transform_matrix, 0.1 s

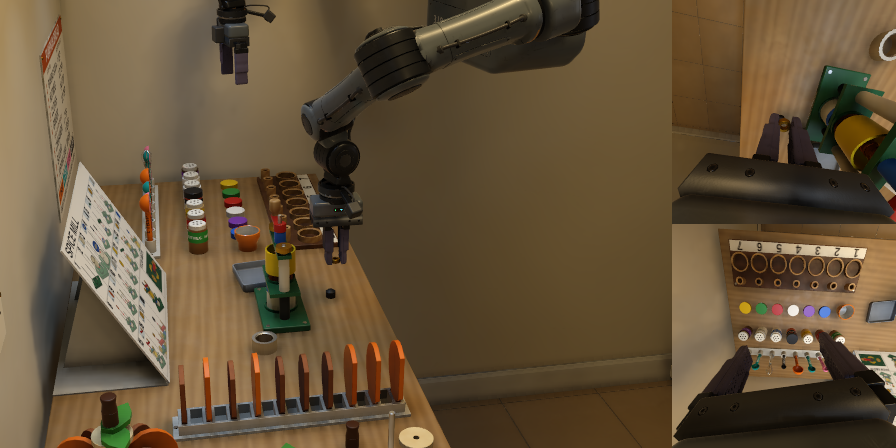R 361 -534 344, 0 0 -100, 0 100 0, 94. L 351 25 113, 0 0 -100, 97 -24 0, 17. Base. Camera 1014 1463 868, -38 -83 -40, -91 41 1
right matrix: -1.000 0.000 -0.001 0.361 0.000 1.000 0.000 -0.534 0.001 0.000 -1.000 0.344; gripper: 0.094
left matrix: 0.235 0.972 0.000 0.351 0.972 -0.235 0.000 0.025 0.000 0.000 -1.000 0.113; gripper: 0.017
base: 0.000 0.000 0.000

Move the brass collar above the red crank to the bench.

right matrix: -1.000 0.000 0.000 0.361 0.000 1.000 0.000 -0.534 0.000 0.000 -1.000 0.344
left matrix: 0.235 0.972 0.005 0.351 0.972 -0.235 -0.004 0.025 -0.002 0.006 -1.000 0.063; gripper: 0.000
